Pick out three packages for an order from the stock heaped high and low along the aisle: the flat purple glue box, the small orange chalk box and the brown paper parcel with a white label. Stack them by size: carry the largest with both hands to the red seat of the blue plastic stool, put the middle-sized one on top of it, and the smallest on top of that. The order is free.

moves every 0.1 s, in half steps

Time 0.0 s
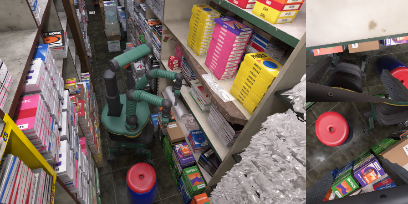C545 R533790469500600500507500600110e467738508 L563790548500600500493500400110e502748590

R499496501 L499498501
B500500497
B498501487
B497502475
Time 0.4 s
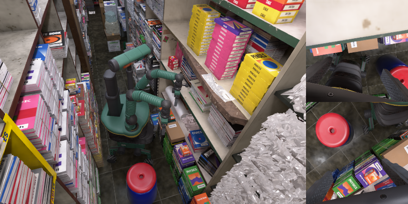C545 R530790467500600500510500599110e466738508 L562790545500600500490500400110e502748589

B496503464
L497496503 B494503453
B493504443
B493504436
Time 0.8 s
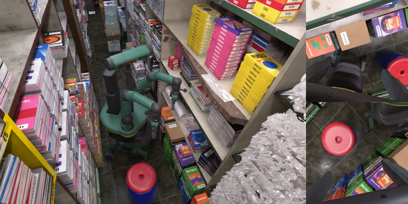C545 R512790457500600500525500597110e456738508 L555790530500600500475500403110e503748584

B492505431
B491505427
B491506426
B491506426
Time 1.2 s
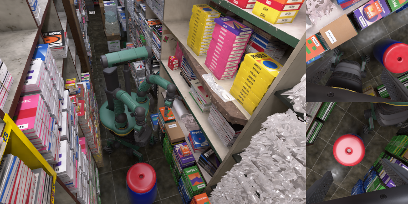C545 R483790449500600500547500589110e440738511 L542790510500600500454500411110e504748574

B492505429
B493505434
B493504441
B494503449
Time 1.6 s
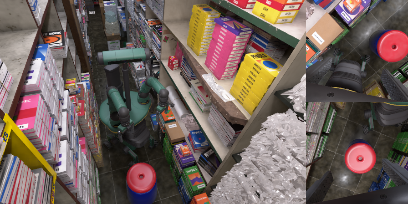C545 R458790447500600500563500578110e427738516 L527790496500600500437500422110e502748565

B495503459
B496502471
B498501483
hold
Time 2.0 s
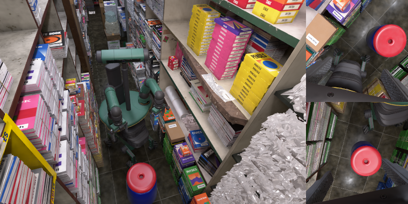C545 R447790448500600500569500572110e421738520 L520790491500600500431500428110e500748562

R502498502
hold
hold
hold
hold
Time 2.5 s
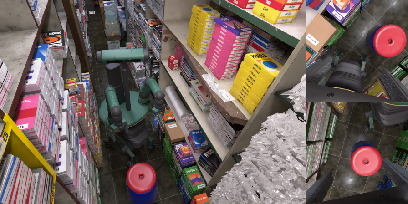C545 R448790448500600500569500573110e421738520 L521790491500600500431500427110e500748562

R509502507500494500500 L503502508
R521506511498488500500 L504506515500502500500
R532512517496482497500 L507510521500504498500
R539516522496476497496 L511514524500504498496
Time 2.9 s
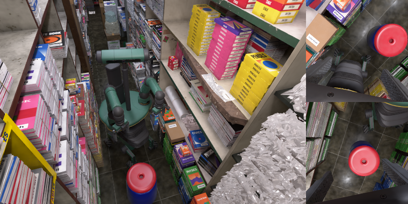C545 R450792449500600499564500576110e421738521 L521792492500600500430500428110e500746564

R551520526496470497500 L514518530502504498500
R559524529496466497500 L515522535503506496500
R562526529496464497500 L517526539503508496500
R562528531496462497495 L518530543501508496495
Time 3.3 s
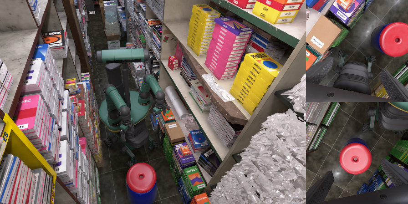C545 R463798455503600497542502591106e421738523 L525797499503600502427503432106e498744571

R564528531495462495500 L519532547501508496500
R564526531495462495500 L521534550503508496500
R562526531494464497500 L521534550503508496500
R562528529496464497496 L521534548503510496495
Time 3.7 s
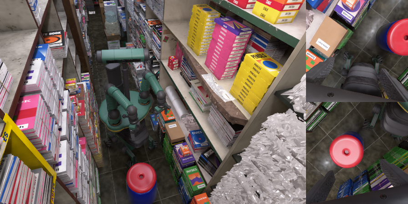C545 R477804461506600494516505599101e422738524 L529805509505600503423506436101e496741580

R562528529497462495500 L521534548503510494500
R562526529497462495500 L521534550503508494497
R562526529495464495500 L521534550503508496500
R562528531494464497496 L521534550503508496500
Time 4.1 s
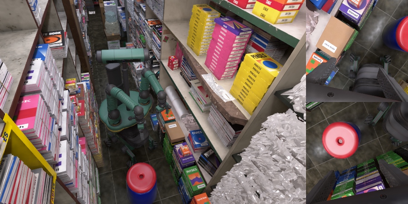C545 R490811467509599494488507599097e425738522 L534813519509600504419510442093e493739586

R562526531494462497500 L521536550503508496500
R562526529497462495500 L521534550503510496495
R562526529497462495500 L521534550503510496500
R562528529497464495496 L519534547503508494497
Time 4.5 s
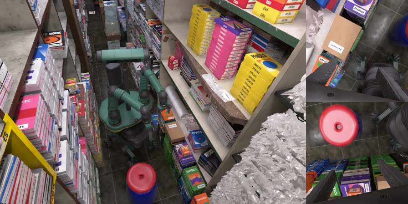C545 R504817473513599494462510592093e430739519 L538821529512599505416513448088e491738592

R562528531495464495500 L521536548503508494500
R562526531495462495500 L521534548503508496500
R562526531497462495500 L519534547503510496500
R562528529497464495495 L521534548503510494495
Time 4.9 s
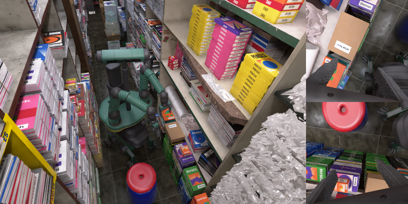C545 R516823479516599495441514579089e437741515 L543829538515599506413516453085e489738595

R562528529495464495500 L521536548503508494500
R562528529494462497500 L519534547503508496497
R562526531496462497500 L519534549505508497500
R560528531497464495496 L519534547505510495500
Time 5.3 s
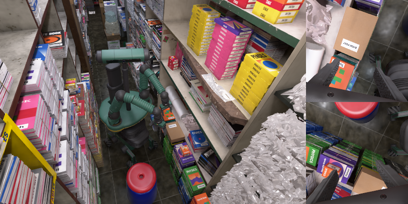C545 R531830486519598497420517557084e446744511 L548838549518598507411520460077e488738598

R562528531497464495500 L519536547503510494500
R560526529495462495500 L519536547503508496495
R560526529495462495500 L520538543503508496500
R562528531497464495496 L519542539503508496500
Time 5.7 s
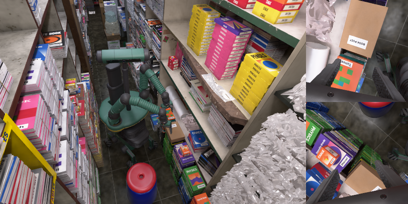C545 R545837492522598500408521532080e455749507 L552846559522597508409523466072e488738598

R560528531497464495500 L519546535501506496500
R560528529495462495500 L518548529501504496500
R560526529495462495500 L517552525503504496500
R560528531497464495496 L514554518502504498497
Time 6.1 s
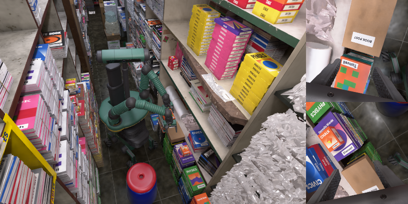C545 R558843498523597503403523505076e466758504 L557858565524597508408525470072e493738594

R562534529497464495500 L512556512
R564544529497464495500 L511556510
R560562529497468495500 L509552505
R555578526497472495500 L510546503
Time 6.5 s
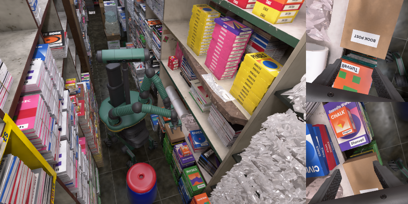C545 R571854505524597507405525479072e479770503 L559870567524597508408525471069e503741585

R544590518496482497500 L508540503
R531594512498492498497 L506536503
R519584507500498498497 L504528503
R512570504 L502522502
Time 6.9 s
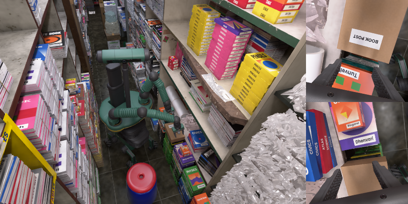C545 R579871508524597508408525470069e488785504 L561878568524597508408525471069e510744578

R508548503 L502514502
R506530503 L500510500
R502512500
R498504500
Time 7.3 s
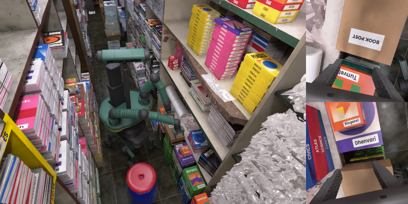C545 R581881508524597508408525471069e490790504 L562882568524597508408525471069e512746575

hold
hold
hold
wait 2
R496492499 L498494500
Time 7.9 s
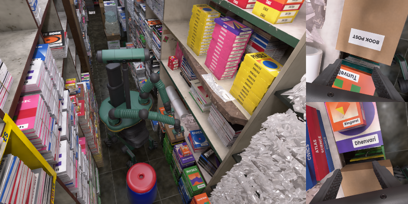C545 R581882508524597508408525471069e490790504 L562882568524597508408525471069e512745575

L496494499
R496494499
hold
hold
R500510502 L502510502
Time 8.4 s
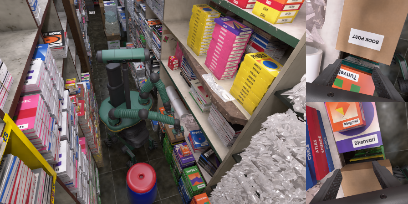C545 R580881508524597508408526471069e490789504 L561881568524597508408525471069e512745575

R503522505 L503522505500500498500
R505530505498500498500 L505528507
R503530505 L505528507
R501528504 L503528505
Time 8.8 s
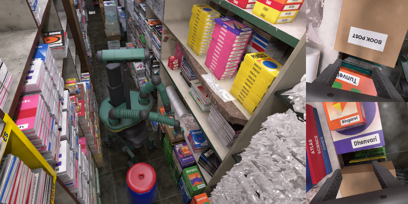C545 R581887509525597507408526471069e491793505 L563887569525597508408526471069e516749569

R502524502500502500500 L503524505
R500522502 L502522502
R498520502 L500520500
R498520500 L498518500
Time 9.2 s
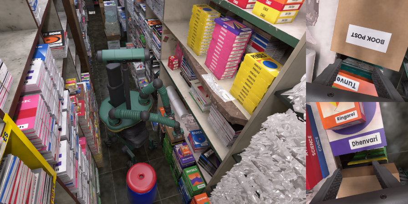C545 R582893510525597507408526472069e492797506 L563893570525597508408526471069e519753563

R498520500 L498518500
R498518500 L498518500
R498518500 L498518500
R498518500 L498518500
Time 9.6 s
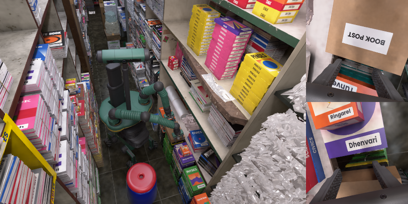C545 R582898509525597507408526472069e493800506 L563898570525597508408526471069e521757559

R498518500 L498520500
R498518500 L498520500
R498518502 L498518500
R495512507500498500500 L501510492498502498500
